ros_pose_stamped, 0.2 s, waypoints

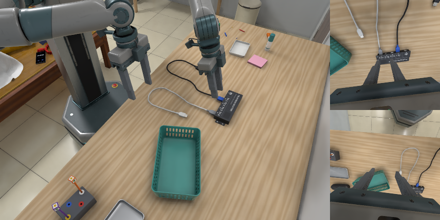R 686 -163 211, 17 2 -99, -13 99 0, 77. L 846 87 117, 31 6 -95, -20 98 0, 38. Camera 1123 -517 758, -43 47 -77, 74 67 0
right_pose: {position: {x: 0.6855, y: -0.1634, z: 0.2106}, orientation: {x: -0.065, y: 0.994, z: 0.004, w: 0.085}}
right_gripper: {position: 0.0771}
left_pose: {position: {x: 0.8457, y: 0.0868, z: 0.1171}, orientation: {x: -0.101, y: 0.982, z: 0.016, w: 0.159}}
left_gripper: {position: 0.0378}

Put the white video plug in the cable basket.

right_pose: {position: {x: 0.7380, y: -0.0695, z: 0.1629}, orientation: {x: -0.094, y: 0.987, z: 0.014, w: 0.128}}
right_gripper: {position: 0.0551}
left_pose: {position: {x: 0.8260, y: 0.1860, z: 0.1595}, orientation: {x: -0.101, y: 0.983, z: 0.018, w: 0.153}}
